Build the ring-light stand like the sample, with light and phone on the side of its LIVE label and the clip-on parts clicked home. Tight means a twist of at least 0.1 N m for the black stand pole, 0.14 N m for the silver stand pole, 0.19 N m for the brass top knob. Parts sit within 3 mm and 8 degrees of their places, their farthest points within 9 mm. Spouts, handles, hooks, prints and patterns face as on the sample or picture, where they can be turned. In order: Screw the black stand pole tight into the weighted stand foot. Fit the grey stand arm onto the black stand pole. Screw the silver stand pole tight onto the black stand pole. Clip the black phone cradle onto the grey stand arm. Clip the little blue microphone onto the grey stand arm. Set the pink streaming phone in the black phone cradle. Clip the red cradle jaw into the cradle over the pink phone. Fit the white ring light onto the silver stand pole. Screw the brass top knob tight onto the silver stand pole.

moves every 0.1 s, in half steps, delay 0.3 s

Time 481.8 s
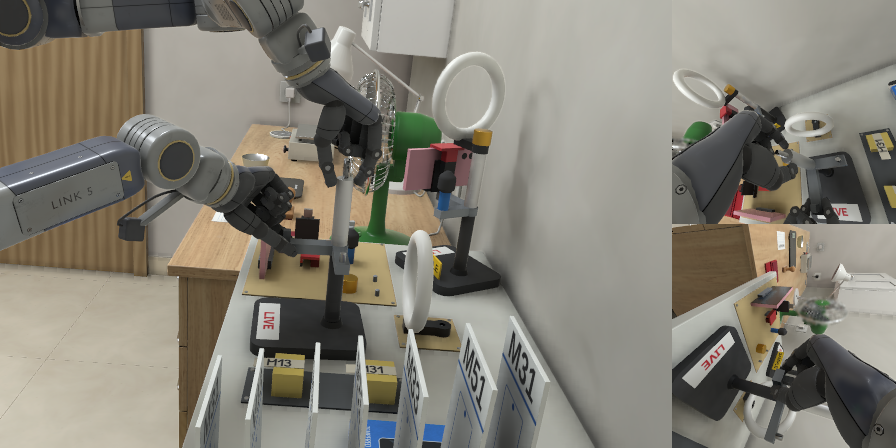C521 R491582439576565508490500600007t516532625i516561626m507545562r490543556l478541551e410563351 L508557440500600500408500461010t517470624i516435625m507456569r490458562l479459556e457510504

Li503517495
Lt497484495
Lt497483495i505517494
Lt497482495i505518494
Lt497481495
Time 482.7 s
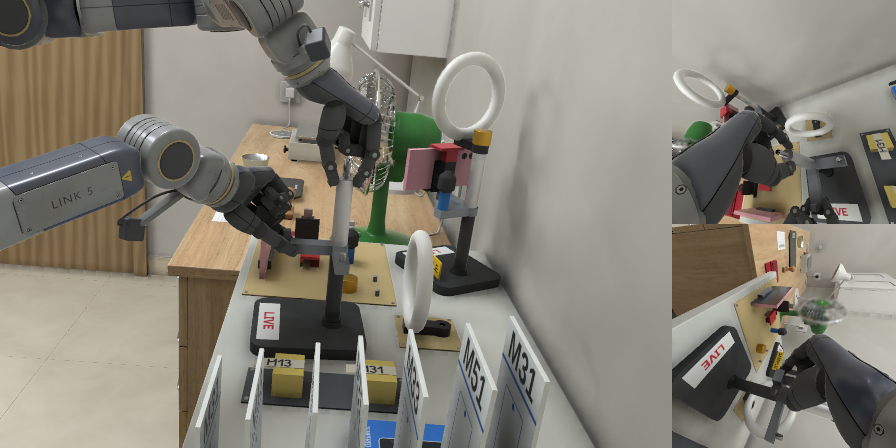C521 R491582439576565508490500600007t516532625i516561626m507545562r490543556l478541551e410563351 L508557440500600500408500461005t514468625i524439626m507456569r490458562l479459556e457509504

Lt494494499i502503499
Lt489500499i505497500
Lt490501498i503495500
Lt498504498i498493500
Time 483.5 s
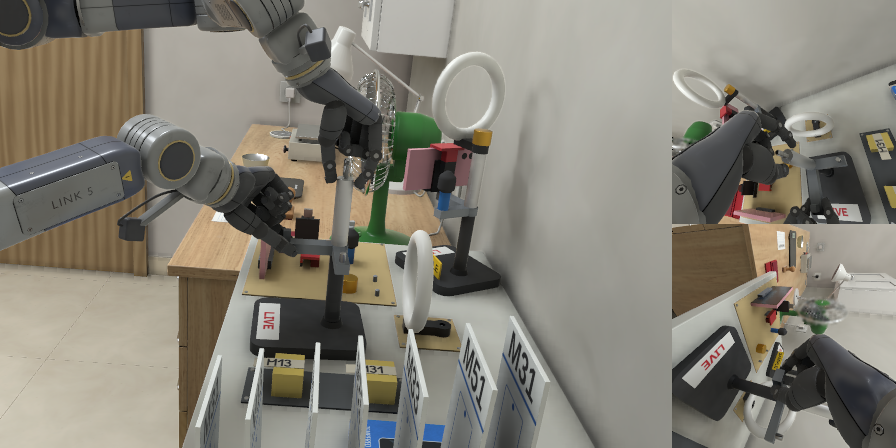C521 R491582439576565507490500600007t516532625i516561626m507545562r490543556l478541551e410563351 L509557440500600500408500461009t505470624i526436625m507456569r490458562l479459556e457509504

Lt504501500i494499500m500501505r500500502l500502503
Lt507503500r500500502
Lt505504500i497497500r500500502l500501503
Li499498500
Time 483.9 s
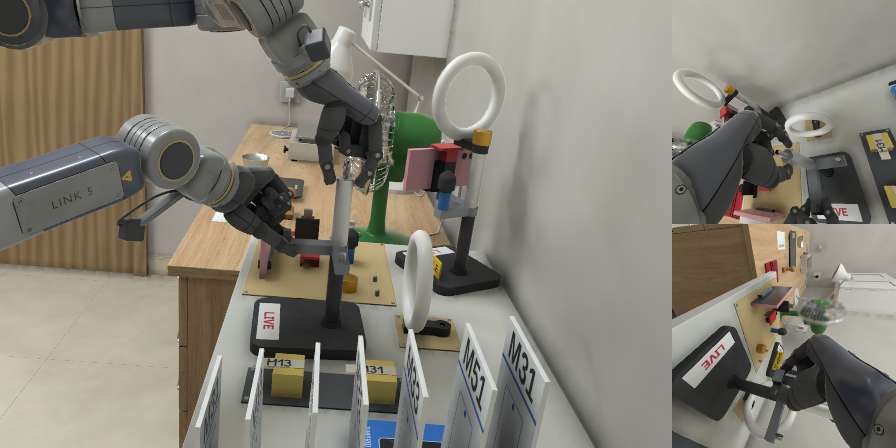C521 R491582439576565508490500600007t516531625i516561626m507545562r490543556l478541551e410563351 L508557440500600500408500461011t510471624i520434625m507456572r490459563l479460557e457509504

L499500502500502500500t500494500i499504500r500501502
Lt500494500i499503500r500501501
Lt500494500i500504500
Lt500500499i500504500
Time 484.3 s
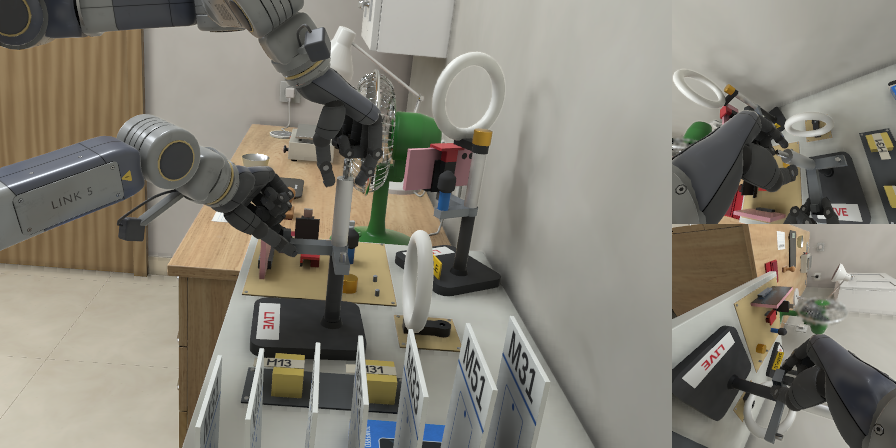C521 R491582439576565508490500600007t516531625i516561626m507545562r490543556l478541551e410563351 L509557440500600500408500462014t515473624i515432625m507457574r490459565l478461560e457510504

Li500504500
Lt500495499i500503499
Lt502478493i503518493m500500498r500500498l501500498
Lt504463485i506531485m500500497r500500497
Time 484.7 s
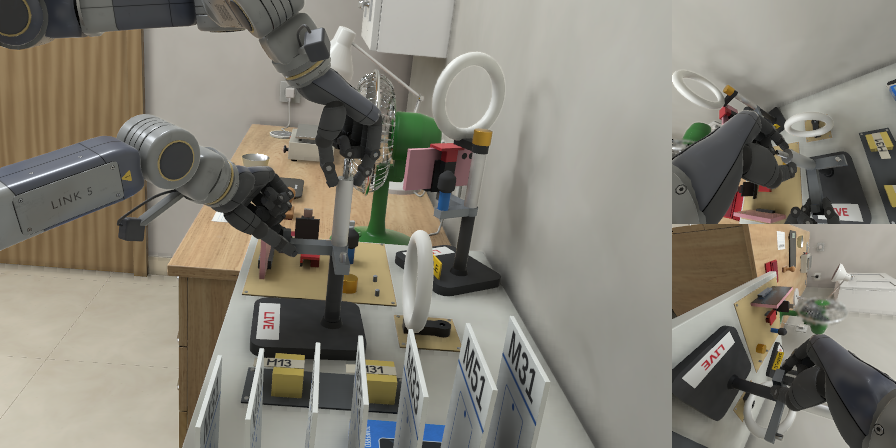C521 R491582439576565508490500600007t516531625i516561626m507545562r490543556l478541551e410563351 L509557440500600500408500462010t515471624i515436626m507457574r490460566l478461560e457510504

L497498501500504500500t506458478i508537479m500500497r500500497l501500497
L497498501500518500500t506459479m500500497r500500497
L497498501500528500500m500500497r500500497l501500498e496496522
L499498502500532500500i508537479m500500497r500500497l500500498
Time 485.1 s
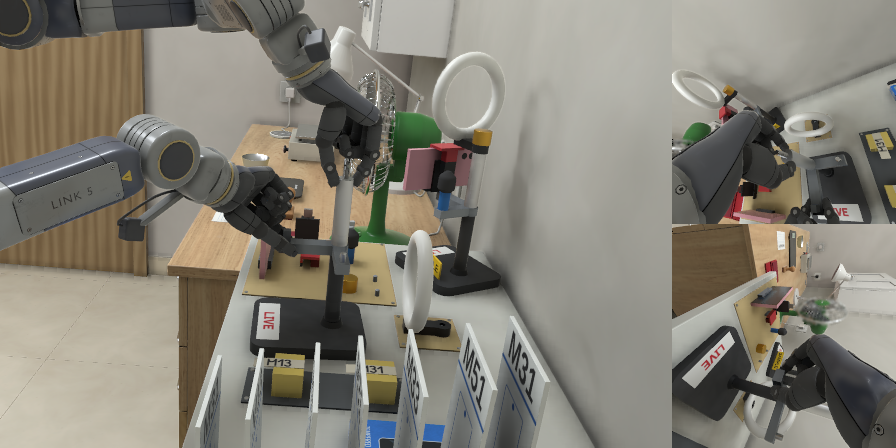C521 R491582439576565508490500600007t516531625i516561626m507545562r490543556l478541551e410563351 L509557440500600500407500463006t515468624i516438625m507456572r490460563l479461558e457510504

L499498502500532500500m500500497r500500497l500500498
L500498500500532500500
L500498500498532499500t501461479m500500497r500499497l500499498
L500498500498534499500
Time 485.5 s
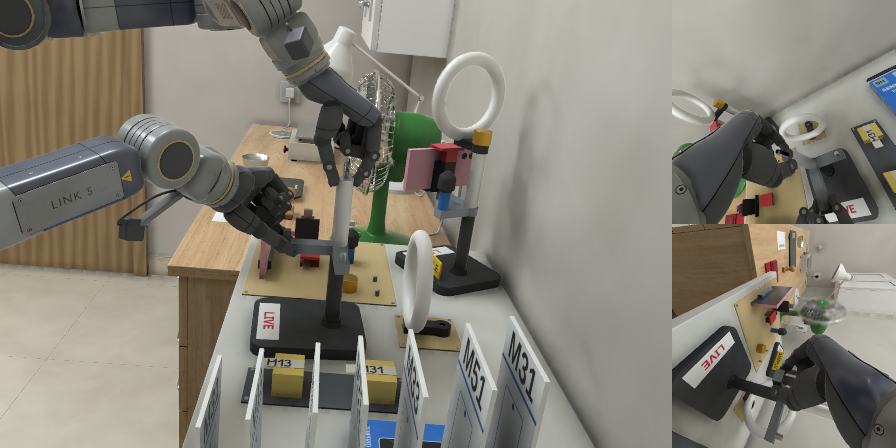C521 R491582439576565507490500600007t516531625i516561626m507545562r490543556l478541551e410563351 L508557440500600501401500485005t519467624i515438625m507456568r490460560l479460555e455510511

L500498500500534500500t498461480m500500497l500499498
L501496498500532500500e493506523
L499496497498532499500t495462480i508538479m500499498r499499499l500499499
L499498497498534499500
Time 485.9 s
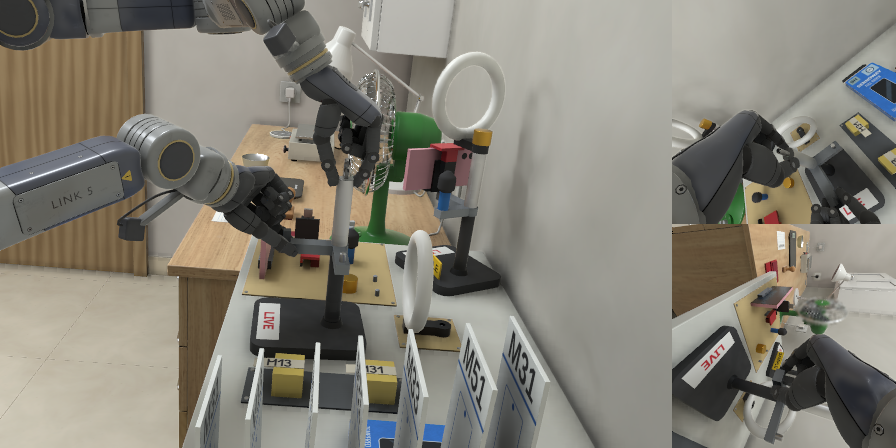C521 R491582439576565507490500600007t516531625i516561625m507545562r490543556l478541551e410563351 L509558441500600501400499510004t523467624i515438625m507456565r490459557l479459552e454512517

Rt500513496 L501498498498530499500t494462480i508538478r500499499l500499499
hold
L499496497t493462480r500499499
hold
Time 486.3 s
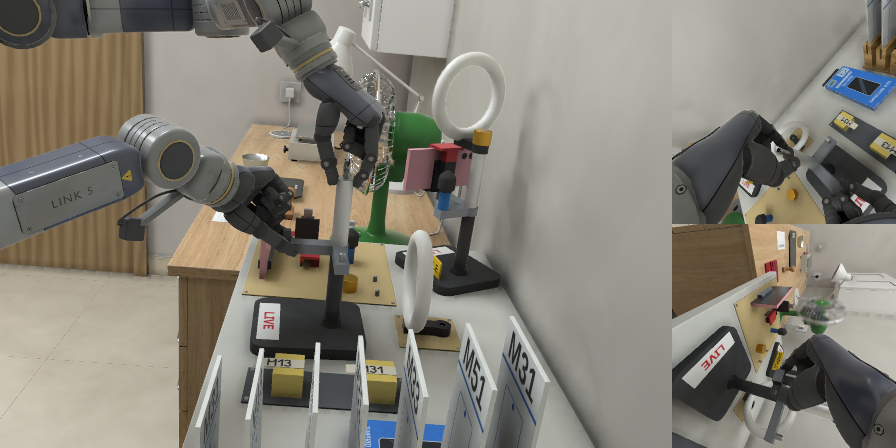C521 R491582439576565507490500600007t516531625i516561625m507545562r490543556l478541551e410563351 L509558441500600501405500532005t523467624i515438625m507455563r490458556l478458551e452514522

Lt492462480
hold
Lt491462479i508539477
L499498497500502500500
hold
Lt490462480
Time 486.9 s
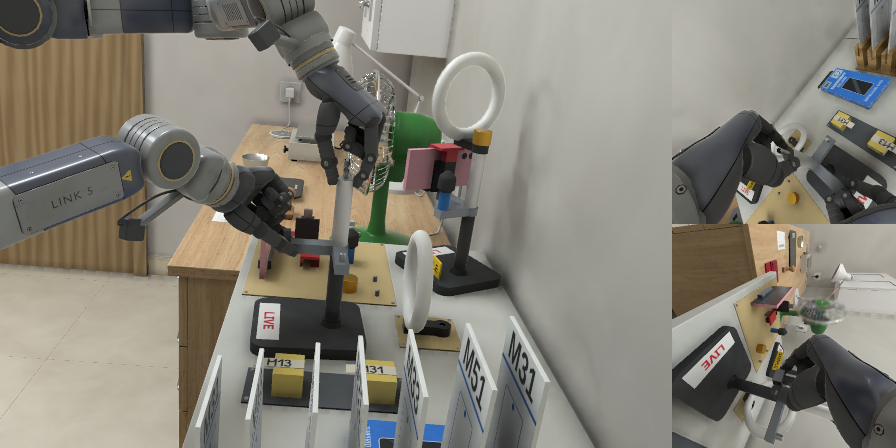C521 R491582439576565507490500600007t516532625i516561626m507545562r490543556l478541551e410563351 L509558441500600501406500533005t523467624i515438625m507455563r490457556l478458551e452514522

hold
Lt497477491i505526489
Lt499496499i501505499
Lt500501500i500499500
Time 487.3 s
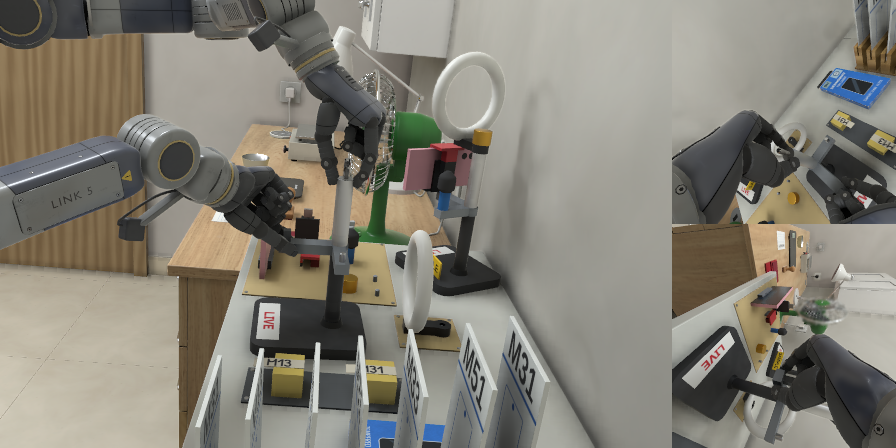C521 R491582439576565507490500600007t516532625i516561626m507545562r490543556l478541551e410563351 L509558441500600501406499534005t522467624i515438625m507455563r490457556l478458551e452514522

Lt499502500i500497500
L497498497t499502500i500496500
Lt498507500i500494500m500500502r500501502l500501501
Lt495509500i500494500m500501506l500500503
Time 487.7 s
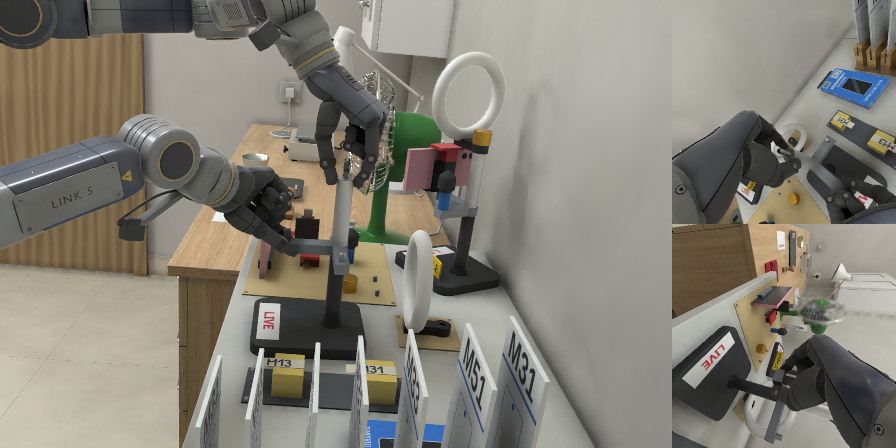C521 R491582439576565507490500600007t516532625i516561626m507545562r490543556l478541551e410563351 L509557441500600501406500534009t524470624i515436625m507455563r490457556l478458551e452514522

Lt494507500r500500505l500501503
Lt495503500m499500506r500501504l501502505
Lt497500500m499500506r500501507
Ll500500503
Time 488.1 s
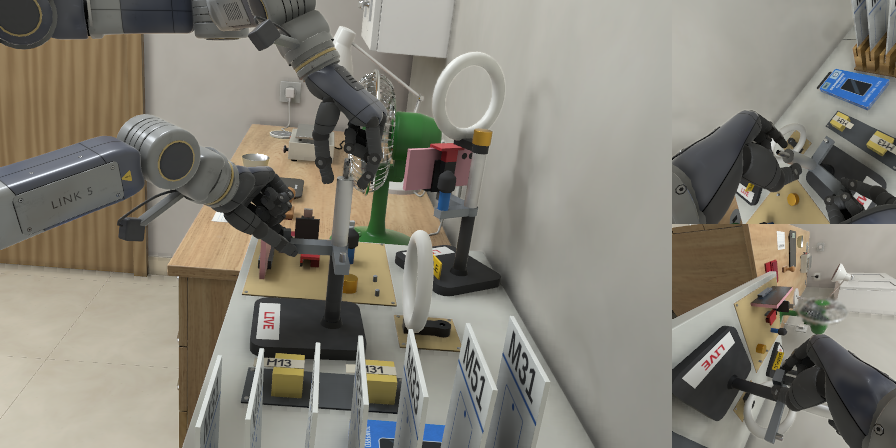C521 R491582439576565507490500600007t516532625i516561626m507545562r490543556l478541551e410563351 L509557440500600501406500534020t519478624i515429625m507456568r490458558l478459553e452514522

Lt499499500r500501503l500500502
Lt499500500m500500501r500500502l500500502
hold
hold
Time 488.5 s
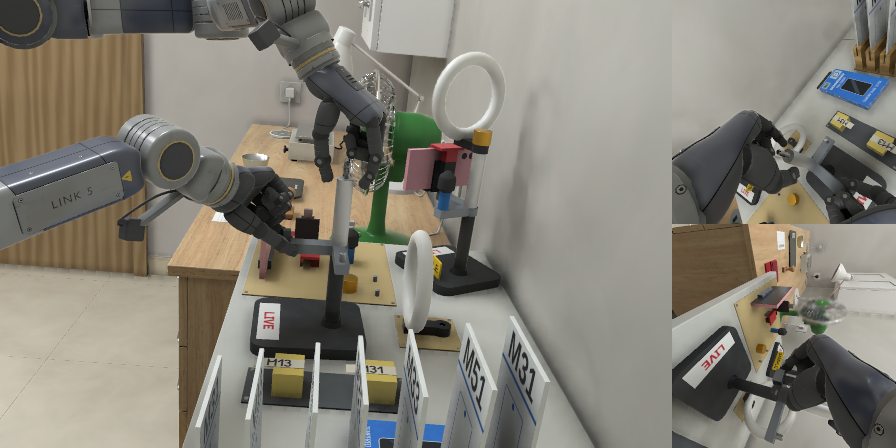C521 R491582439576565507490500600007t516532625i516561626m507545562r490543556l478541551e410563351 L509557440500600501406500534020t516478624i515428625m506457574r490460566l478460559e452514522

L497498501500494500500l501501501
L497498501500488500500t500491499i500507499m500500499r500500499l501500500
L498498499500480500500t500497500i500502500m500500501r500501500l501500500e503486488
L496498499501472498500t500492499i500507499m500499500r500500499
L496498499501468498500t501483495i502517496m500500497r500500497l500500498
L498498499500466500500t500498500i500502500m500500501r499500500l500501500
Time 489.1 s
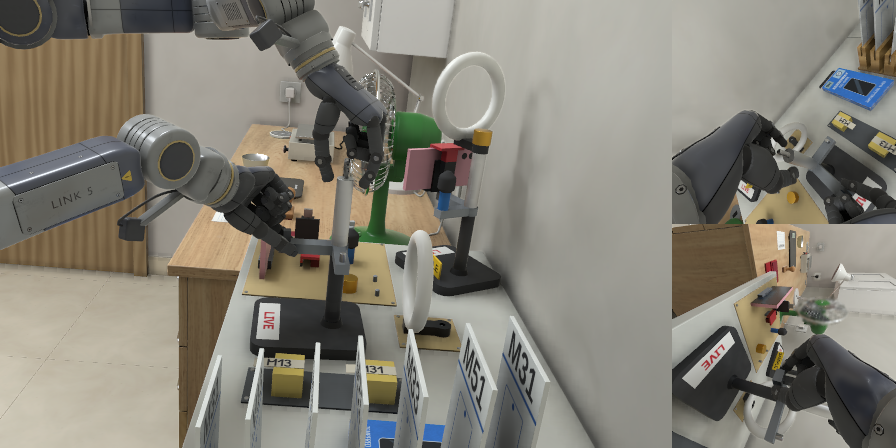C521 R491582439576565507490500600007t516532625i516561626m507545562r490543556l478541551e410563351 L509557441500600500404499528015t515474624i515432625m506457573r490459566l479461559e453513520

L498500499500464500500t500506501i499494501r500500501l500500501
L498500499500464500500t501507501i499493501m500500502
L498500499500466500500t501506501
L498498499500466500500t500501500i500499500e508488462
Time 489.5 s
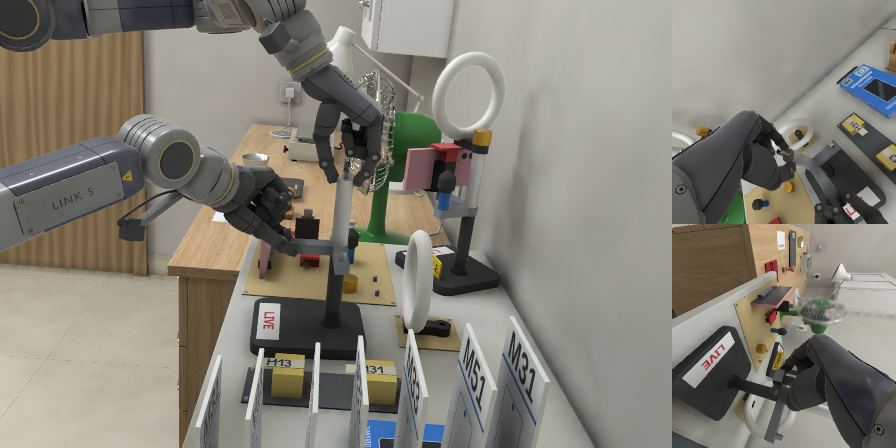C521 R491582439576565507490500600007t516532625i516561626m507545562r490543556l478541551e410563351 L509557441500600500400500503009t514471624i516436624m506457573r490460565l479461559e454511515

L496498499500468500500
L496498500501470498500i500501500
L497500501502476501500
L498498499502484501500
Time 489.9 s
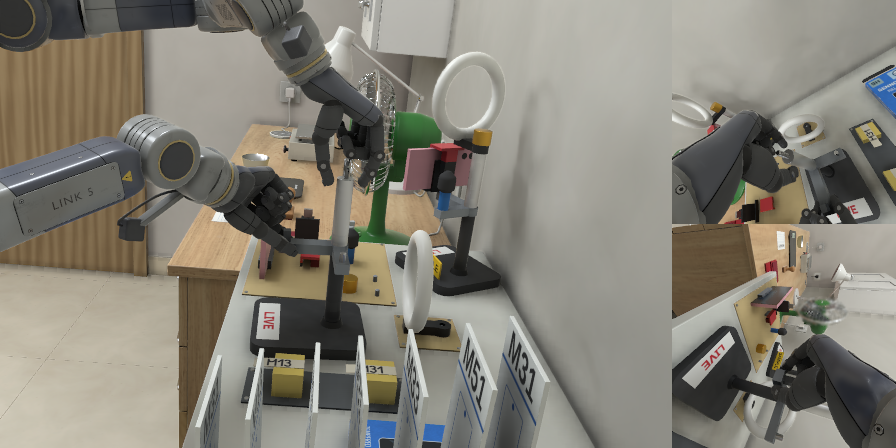C521 R491582439576565508490500600007t516532625i516561626m507545562r490543556l478541551e410563351 L509557440500600500403500477017t515476624i515431625m506457574r490460566l479461560e456509508

hold
hold
hold
Lt500496500i500504500
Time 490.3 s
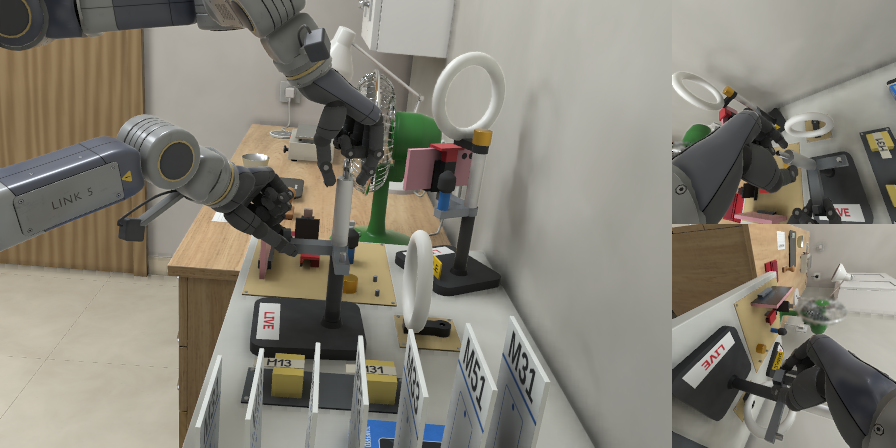C521 R491582439576565508490500600007t516532625i516561626m507545562r490543556l478541551e410563351 L509557440500600501408500462016t515475624i515432625m506457574r490460566l479461560e457509504

hold
Lt500496500i500504500
Lt500496500i500504500
Lt500499500i500504500
Lt500501500i500504500
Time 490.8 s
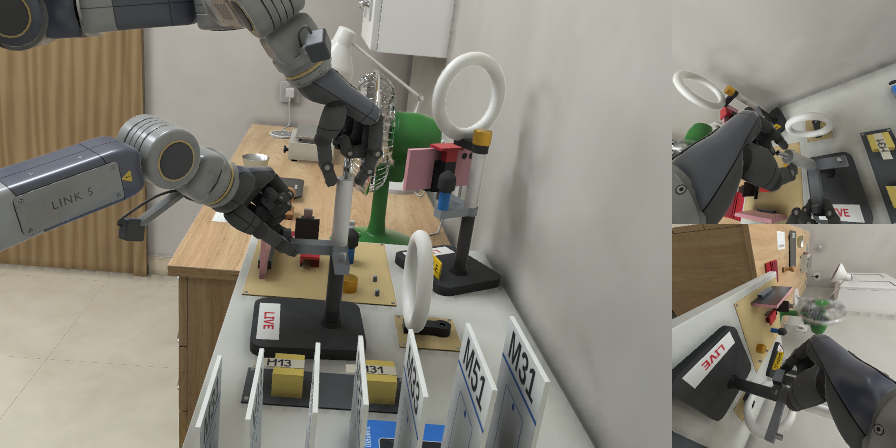C521 R491582439576565508490500600007t516532625i516562626m507545562r490543556l478541551e410563351 L509557440500600501408500462011t515472624i515435625m506457574r490460566l479461560e457509504

Lt500492498i501507498
Lt502475492i504521492m500500497r500500498l500500498
Lt505462482i507533482r500500497
Lt505459479i507537478m500500497l501500497
L497498501500508500500i507538478m500500497r500500497
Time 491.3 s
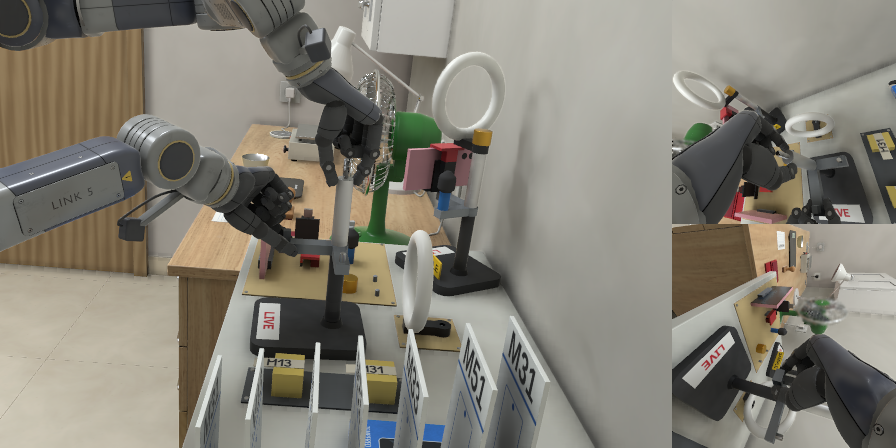C521 R491582439576565508490500600007t516532625i516561626m507545562r490543556l478541551e410563351 L509557440500600501408500462008t515471624i516438625m506457574r490460566l479461560e457509504

L497498501500520500500m500500497r500500497l501499498
L499498502498528499500m500500497r500500497l500500498
L499498502498532499500m500500497r500500497l500500498
L499498502500534500500e494504532
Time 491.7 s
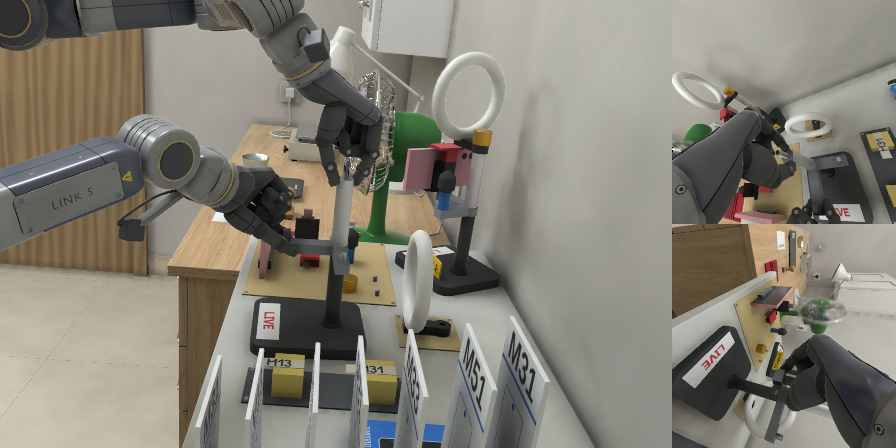C521 R491582439576565508490500600007t516532625i516562626m507545562r490543556l478541551e410563351 L509557440500600501406500466006t516468624i516439625m506456570r490460562l479461556e456509506

L500498500500534500500m500500497r500499497l500499498
L498498499500532500500
L498498499498532499500t498461479m500500497l500499498
L501498498498534499500t496461480m500499498r499499499e492506525
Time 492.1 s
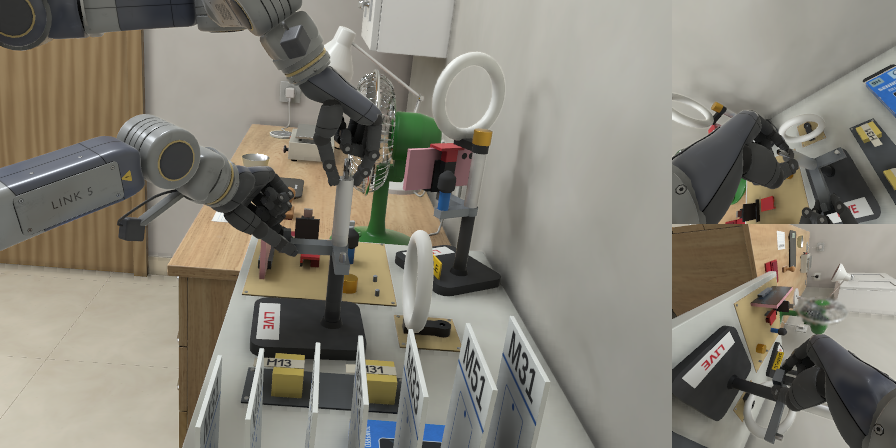C521 R491582439576565507490500600007t516532625i516562626m507545562r490543556l478541551e409563351 L509557441500600501401500490006t521468624i516439625m507456566r490460559l479460554e455510513

L499498497500534500500
L499498497500534500500
L499498497498534499500t493462480i508538477r500499499l500499499
L498498499498526499500
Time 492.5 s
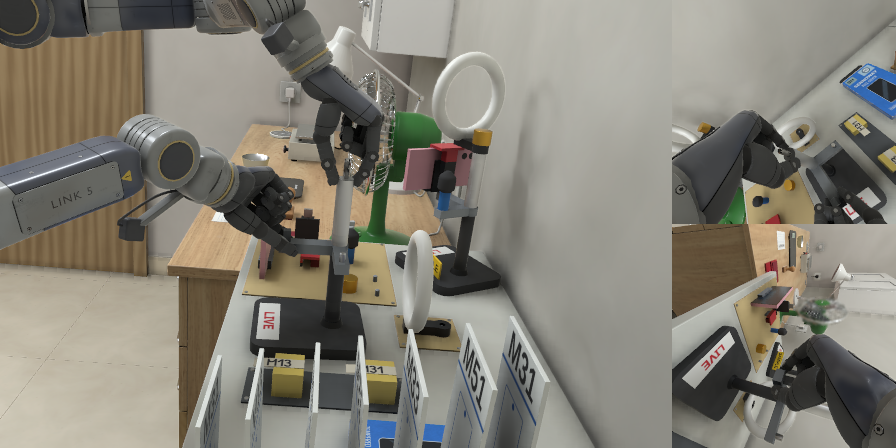C521 R491582439576565507490500600007t516532625i516561626m507545562r490543556l478541551e410563351 L509557441500600501401500514005t524468624i515439625m507456563r490459557l478459552e453512519

L499498497t490462480i508538477r500499499
hold
L497498497499502502500t488463480
hold
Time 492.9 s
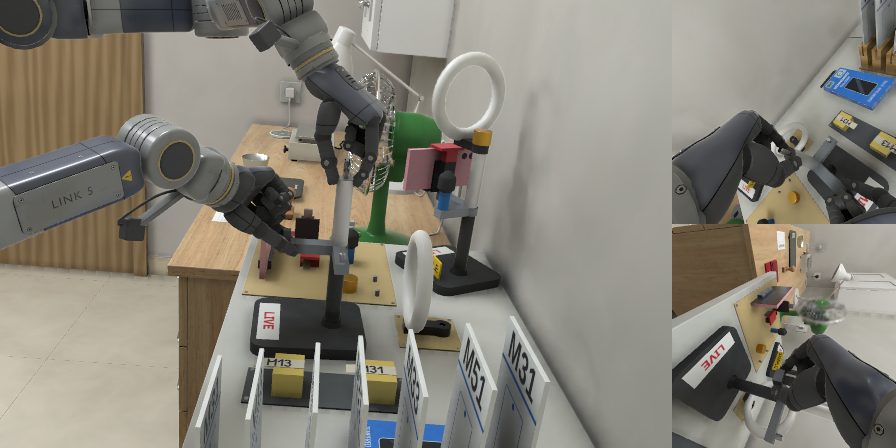C521 R491582439576565507490500600007t516532625i516561626m507545562r490543556l478541551e410563351 L509557441501600501406500533004t526467623i516439625m507455563r490458556l478458551e452514522

Lt487463481i508539477
hold
L498498495t486463480i508539476
hold
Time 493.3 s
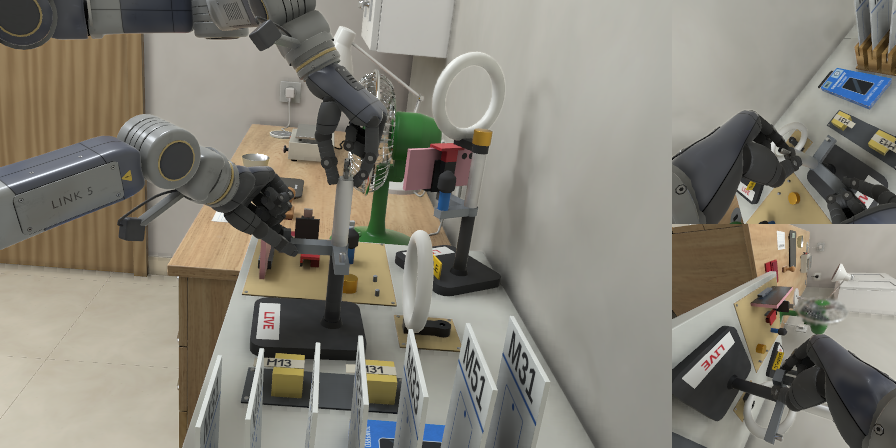C521 R491582439576565507490500600007t516532625i516561626m507545562r490543556l478541551e410563351 L509557441500600501406500534004t526467623i515439625m507455563r490457556l478458551e452514522

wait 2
L498498499500500500500
hold
Lt486463480i508540475
hold
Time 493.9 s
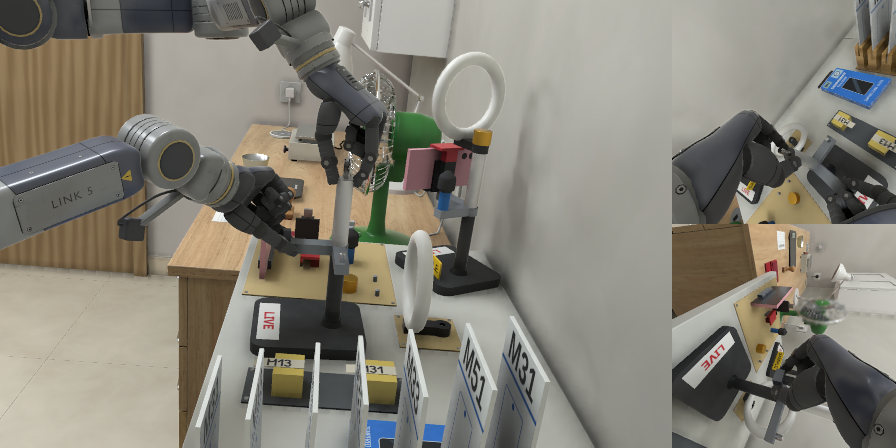C521 R491582439576565507490500600007t516532625i516561626m507545562r490543556l478541551e410563351 L509557441500600501406500533004t525467623i515439625m507455563r490457556l478458551e452514522

Lt493475490i505526488
Lt498496499i501505499
Lt500501500i500499500
Lt499502500i500497500
Lt498503500i500497500
Lt497507500i500494500m500500502r500501501l500501501
Lt493508500i500493500m500502504r500503503l500500503
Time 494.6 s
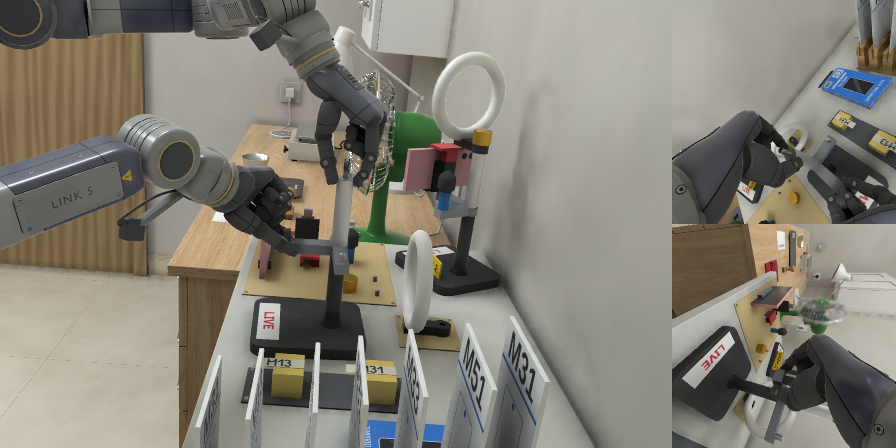C521 R491582439576565507490500600007t516532625i516561626m507545562r490543556l478541551e410563351 L509557441500600501406500533008t527469624i515437625m507455563r490457556l478458551e452514522

Lt492505500i500495500m500502507r500502506l500501503
Lt493502500m500501507l501502506
Lm500499506r500500503l501501503
Lr500500502l500500503
